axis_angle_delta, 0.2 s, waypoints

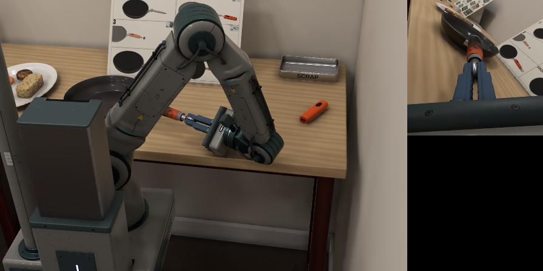R 264 -165 922, 47 88 -1, 69 -36 62, 6. Base. Camera -997 -391 1723, 82 13 -55, 13 -99 -3

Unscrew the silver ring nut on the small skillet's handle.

position: 0.0 0.0 -0.1; rotation: -0.48 -0.88 0.02 30.9; gripper: 0.0
base: 0.0 0.0 0.0
